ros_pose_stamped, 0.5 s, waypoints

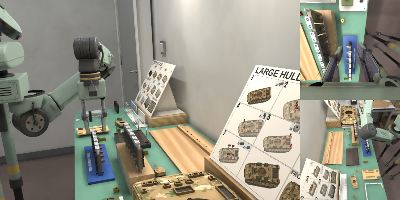R 456 -237 1002, 0 0 -100, -100 1 0, 40. Base. Camera 412 -1143 1275, 24 95 -22, 96 -26 -6
pose: {position: {x: 0.4563, y: -0.2366, z: 1.0017}, orientation: {x: -0.703, y: 0.711, z: 0.000, w: 0.003}}
gripper: {position: 0.0396}
base: {forward: 0.0000, left: 0.0000, turn_left: 0.000}

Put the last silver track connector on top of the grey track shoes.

finished: true
